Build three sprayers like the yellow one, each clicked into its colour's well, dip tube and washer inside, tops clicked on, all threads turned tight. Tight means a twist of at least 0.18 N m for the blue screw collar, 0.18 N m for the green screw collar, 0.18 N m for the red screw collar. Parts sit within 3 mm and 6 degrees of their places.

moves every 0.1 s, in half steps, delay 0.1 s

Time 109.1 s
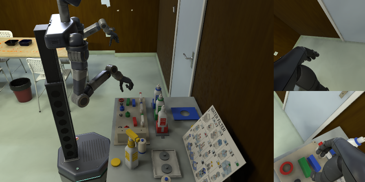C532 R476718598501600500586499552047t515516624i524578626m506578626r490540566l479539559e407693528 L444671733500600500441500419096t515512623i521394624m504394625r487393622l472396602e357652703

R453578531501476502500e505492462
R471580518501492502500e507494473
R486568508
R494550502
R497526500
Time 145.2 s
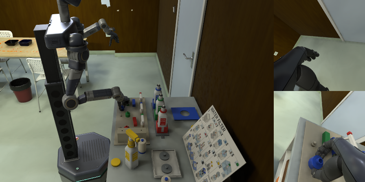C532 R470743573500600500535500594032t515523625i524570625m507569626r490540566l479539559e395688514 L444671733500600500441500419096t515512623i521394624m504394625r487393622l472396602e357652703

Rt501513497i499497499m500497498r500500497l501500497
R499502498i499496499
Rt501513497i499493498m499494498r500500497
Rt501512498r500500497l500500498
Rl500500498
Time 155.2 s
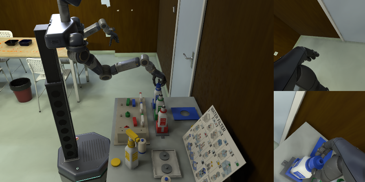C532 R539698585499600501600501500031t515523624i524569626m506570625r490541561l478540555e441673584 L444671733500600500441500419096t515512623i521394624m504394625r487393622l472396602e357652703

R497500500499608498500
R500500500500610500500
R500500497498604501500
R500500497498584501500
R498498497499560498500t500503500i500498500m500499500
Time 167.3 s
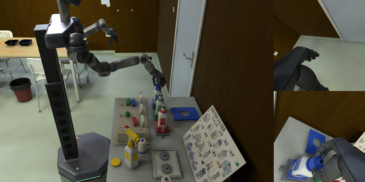C532 R539699585500600501595500470031t514523624i524569625m507570625r490541561l478540555e438669589 L444671733500600500441500419096t515512623i521394624m504394625r487393622l472396602e357652702

hold
R498498497
hold
R498500497498502501500t503512498i499495499m499493498
R498504497498504501500t504523494i499489498m499488496l500500499
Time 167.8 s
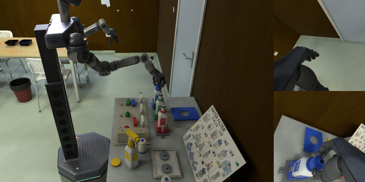C532 R539700585500600500593500463031t514523624i524569625m507570625r490541561l478540555e439668589 L444671733500600500441500419096t515512623i521394624m504394625r487393622l472396602e357652702

R498506497500506500500t505533488i498484495m499483493r499501498l500500498
R499508496500508500500i498484495r499500497l500501498
R499508496500512500500t506533488i497483495m499483494r500501497l500501498
R496508495501516502500l500501498
R496508495501520502500r500501498
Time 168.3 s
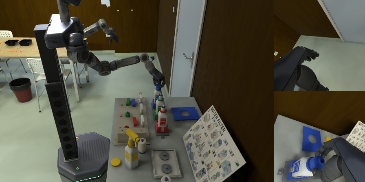C532 R539700585501600500590499456028t514526624i524568625m506569625r490542558l478541553e439668590 L443671733500600500441500419096t515512623i521394624m504394625r487393622l472396602e357652702

R496508495500522500500e506490508
R496508495498520501500
R496508495500520503500
R498508494501522502500
R496508495501522502500
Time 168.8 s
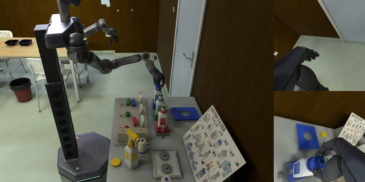C532 R539700585500600500580500440028t513526624i524568625m505569625r490542557l478542552e441665591 L444671733500600500441500419096t515512623i521394624m504394625r487393622l472396602e357652703

R495508494500522500500
R495508494498522501500
R495508494500522503500t510533488m500482493r500501499l500500499
R495508494501522502500
R495508494501518502500
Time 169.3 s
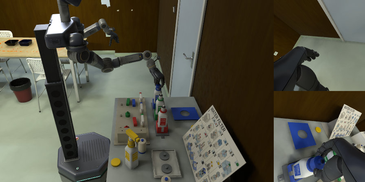C532 R540700585501600500568500427028t511526624i524567625m506569625r490543556l478542551e443663592 L444671733500600500441500419096t515512623i521394624m504394625r487393622l472396602e357652703

Rt512533488
hold
hold
R494508495500510500500t514533487
R494508495500518500500
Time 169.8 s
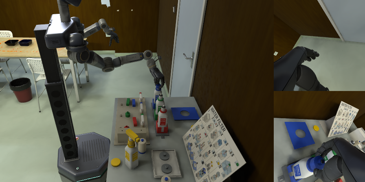C532 R540700585501600500564500423028t510526624i524567625m506569625r490543556l478542551e445662592 L444671733500600500441500419096t515512623i521394624m504394625r487393622l472396602e357652703

R495508494500520503500
R495508494500518503500
R494508495501512502500
Rt515533487
hold
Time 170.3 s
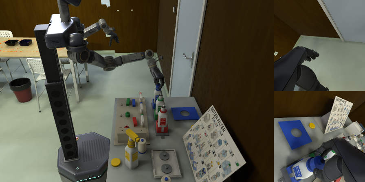C532 R540700585501600500555499416028t510526624i525567625m506569625r490543556l478542551e447660592 L444671733500600500441500419096t515512623i521394624m504394625r487393622l472396602e357652703

hold
R495502494t509518496i498491498m499490497
R495498494t499500500i500499500m500499500
R496498495t500499500i500501500m500501500
R495498496t500498500i500503500m500503500
R495498496t501497500i499504500m500504500
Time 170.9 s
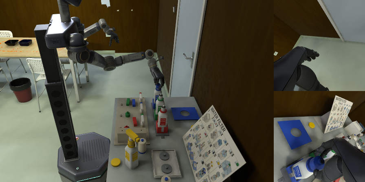C532 R540700585500600500554500416032t509523624i525569625m507571626r490543556l478542551e447659592 L444671733500600500441500419096t515512623i521394624m504394625r487393622l472396602e357652703

R498498497500502500500t502493500i499506500m500506500r500499502l500499501
Rt503495500m500502500r500497504l501497503
R499500498t504498500r500499505l500499504
Rr500499503l501499503
Rr500501504l501500505
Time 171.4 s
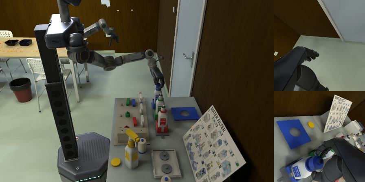C532 R539700585500600500553500415042t513518624i524575625m507575626r490541560l478540554e448659592 L444671733500600500441500419096t515512623i521394624m504394625r487393622l472396602e357652703

R498504497t501501500
R498512497r500501503l500500504
R499518498r500500502l500500502
R499516498
R499510498r500499501
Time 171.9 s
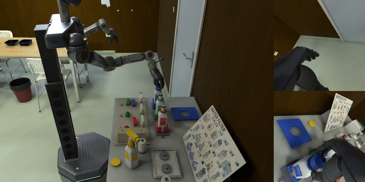C532 R539702585500600500553500415041t515519624i524575625m506575626r490542564l478539559e447660592 L444671733500600500441500419096t515512623i521394624m504394625r487393622l472396602e357652703

hold
R498500497r500499501
Rt500504500i499495500m500495500
Rm500494500
Rt500504500i500495500m500494500
Rt500504500i500495500m500494500
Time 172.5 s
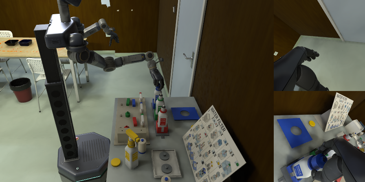C532 R539703585500600500553500415035t515521624i524572626m506571626r490541566l478539559e447661591 L444671733500600500441500419096t515512623i521394624m504394625r487393622l472396602e357652703

Rt500499500i500494500m500499499
Rt501505499i500497499m500496498
Rt502520495i499492497m499490496r500500498l500500498
Rt503533489i498486495m499485494r500500497l501500497
Rt503526493i498489497m499488496
Rt503526492i498488497m500487495r500500497l501501497
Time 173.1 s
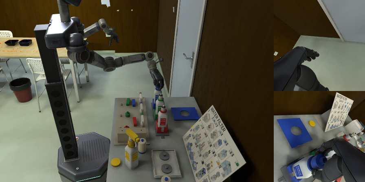C532 R539703585500600500553500415030t514524624i524568625m506568625r490541564l479539558e447661591 L444671733500600500441500419096t515512623i521394624m504394625r487393622l472396602e357652703

Rm500486495r500500497
Rt504527492i499487497l500500498
Rt504527491i499486496r500500497l500500498
Rt504528491i498486496m499485494l500500498
Rr500501497l500501498
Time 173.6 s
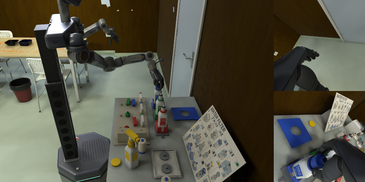C532 R539703585500600500553500415029t514524624i524568625m506568625r490540559l479540554e447661591 L444671733500600500441500419096t515512623i521394624m504394625r487393622l472396602e357652703

Rt504529490i498485496m499484494l500501498
R499494498502496499500t504531489i498484495m500483494
R499490498502490499500t505535486i498482494m500482492r499501499l500501499
R498488497500484500500e490500507
R498486497500484500500r499501499
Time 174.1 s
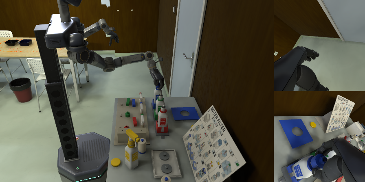C532 R539702585500600500558500418029t515525624i525568625m506568625r490542557l478541551e446661591 L444671733500600500441500419096t515512623i521394624m504394625r487393622l472396602e357652702

R499484498500488500500t504534487i497482494m499482493r500501499
R498488497500492500500
R499492498
hold
hold
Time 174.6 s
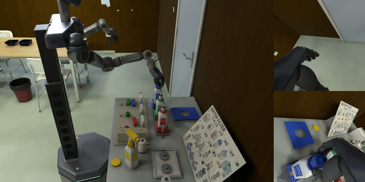C532 R539700585500600500564500423028t515524624i524568625m506567625r490543556l478542551e444661593 L444671733500600500441500419096t515512623i521394624m504394625r487393622l472396602e357652702

hold
R498502494502496499500t505540482i497479492m499480491
R497506492503492500500t505541481i497478492m499479491
R495516494
R498526497
R498528497i496478492
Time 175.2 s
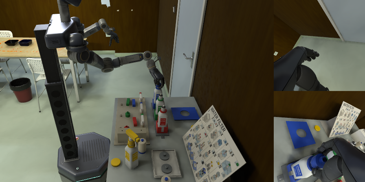C532 R539702584500600501567501426028t515525624i525568625m506567625r490543556l478542551e443663592 L444671733500600500441500419096t515512623i521394624m504394625r487393622l472396602e357652702

R496526498
R493538497
R495546496
R495546496
R493542497502500506500t504533488i497485495m499485495
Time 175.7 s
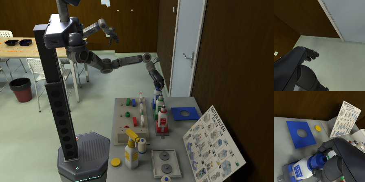C532 R539704584503600500567498426028t515524624i524567625m506566623r490543556l478542551e443664591 L443671733500600500441500419096t515512623i521394624m504394625r487393622l472396602e357652703

R495532496t501512498i499495499m500495499
R496518498t500499500i500501500m500501500
R498506497t500498500i500502500m500502501
R498494497t500497500i500503500m500503501
R496492498t501497500i500504500m500505501
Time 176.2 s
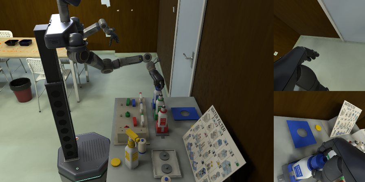C532 R539704584501600500567500426031t514521624i524568625m506567623r490543556l478542551e443664591 L444671733500600500441500419096t515512623i521394624m504394625r487393622l472396602e357652703

Rt501495500i500506500m500507501r500500503l501498502
Rt501497500i500504500m500504501r500499504l500499503
Rt500499500m500502501r500498507l501498506
R499496498t500501501r500499504
R500478497i499500501r500501503l500500503
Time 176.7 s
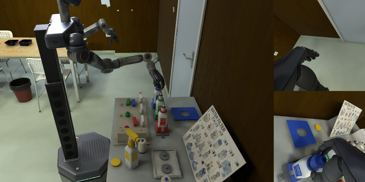C532 R539703584500600501567501426042t515517624i524575625m506574625r490541560l478540555e443664591 L443671733500600500441500419096t515512623i521394624m504394625r487393622l472396602e357652703

R500456497t500501500r500500502l500500502e505480514
R498446497t500501500r500500502l500500502
R496446498500496500500
R494452495500482500500m500501500r500499501
R490460493500470500500r500499501
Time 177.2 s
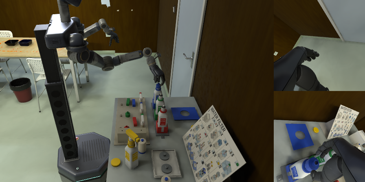C532 R539693584500600501568500427041t515518624i523575626m506574625r490541565l478539559e444660594 L444671733500600500441500419096t515512623i521394624m504394625r487393622l472396602e357652703

R485474489500468500500
R479488488500468500500r500500501
R463506480500460500500
R447520472500452500500e448546486
R434530464500444500500
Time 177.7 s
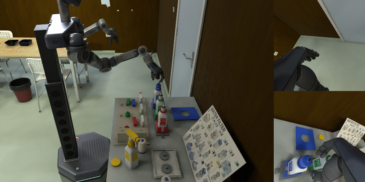C532 R534688582500600501587501451041t515519625i523575626m506575625r490540566l478539559e438665593 L444671733500600500441500419096t515512623i521394624m504394625r487393622l472396602e357652703

R426536460500438500500
R424538456500434500500
R425538458500434500500
R423540459500434500500
R422540460501434502500
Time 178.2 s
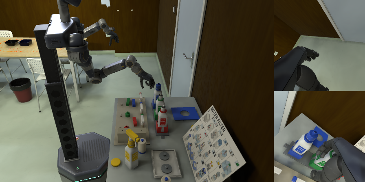C532 R515697571500600500600500507041t515519625i523575626m506575625r490540566l479539559e422682580 L444671733500600500441500419096t515512623i521394624m504394625r487393622l472396602e357652703

R422540460501434502500e462540414
R423540459501434502500
R426544462501434502500
R433548465501436502500
R443554469501442502500
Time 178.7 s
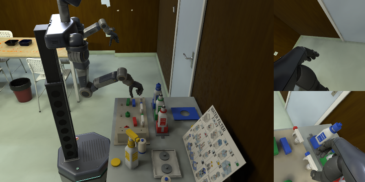C532 R495707560501600500577499564041t515519625i523575626m506575625r490540566l479539559e411693553 L444671733500600500441500419096t515512623i521394624m504394625r487393622l472396602e357652703

R452560475500450503500
R460568479500468503500
R469578485502488503500
R477574489
R488558494
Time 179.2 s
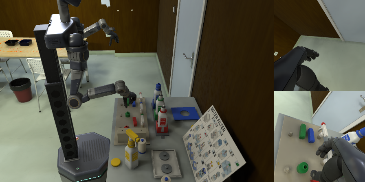C532 R483724554500600500548500588041t515519625i523575626m506575625r490540566l479539559e400691521 L444671733500600500441500419096t515512623i521394624m504394625r487393622l472396602e357652703

R496534498
hold
hold
hold
R499514498
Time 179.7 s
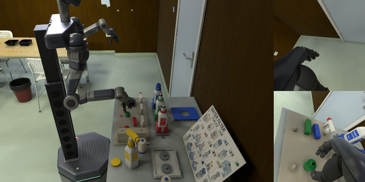C532 R482733554500600500548500587041t515519625i523575626m506575625r490540566l479539559e397690517 L444671733500600500441500419096t515512623i521394624m504394625r487393622l472396602e357652703

R500530497
R500538497
R499540498t500505500i500495500m500496501
R499534498i500494500
R499522498t500505500i500494500m500495500
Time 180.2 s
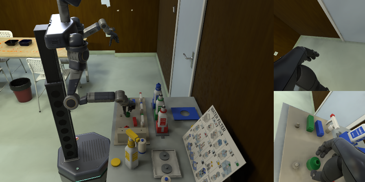C532 R482740554500600500548500587040t515519625i523574626m506574625r490540566l479539559e397690517 L444671733500600500441500419096t515512623i521394624m504394625r487393622l472396602e357652703

R497510500t500501500i500494500m500494500
Rt500499500i500499500m500494500
Rt500501500i500497500m500499500
Rt501508499i500496499m500500499r500500499
Rt501513497i500495498m500498498r500500497l500500498
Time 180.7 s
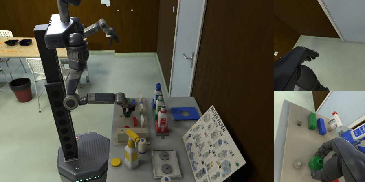C532 R482743554500600500548500587033t515520625i524568626m506568626r490540566l479539559e397690517 L444671733500600500441500419096t515512623i521394624m504394625r487393622l472396602e357652703

Rt501515497i499494498m500496498l501500497
Rt501513497i499493498m500495498r500500497
Rr500500497l501501498
Rr500500497l501500498
Rr500500497l500500498e498506521
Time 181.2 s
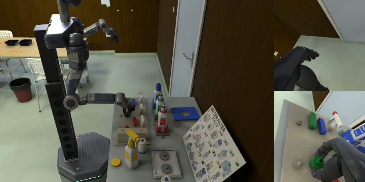C532 R482744554500600500549500587030t515523624i524569626m506569625r490540562l479540556e397690517 L444671733500600500441500419096t515512623i521394624m504394625r487393622l472396602e357652703

Re497510544
Rm500495499r500501497l500500498e498510548
Re500508544
Rr500501498l500501498e501508539
Re502506533
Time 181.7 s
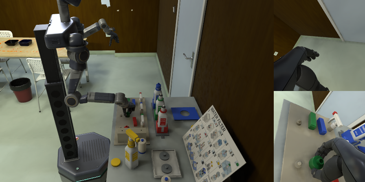C532 R482744554500600500549500587030t515523624i524569626m506569625r490541558l479540553e396692527 L444671733500600500441500419096t515512623i521394624m504394625r487393622l472396602e357652703

Ri499492498r499501498l500501499e504504529
Re504504526
Re504504522
Re504502519
Re504500519
